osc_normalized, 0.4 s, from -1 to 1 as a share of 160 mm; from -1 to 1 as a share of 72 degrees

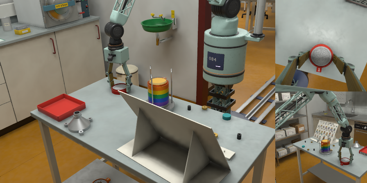R 792 -270 29, 0 0 -100, 15 -99 0, 108. Base. Camera 1877 890 756, -66 -62 -44, -66 75 -6

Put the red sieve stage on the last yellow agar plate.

[0.002, -0.002, 0.075, 0.000, 0.000, 0.000, -0.15, 0.000, 0.000, 0.000]
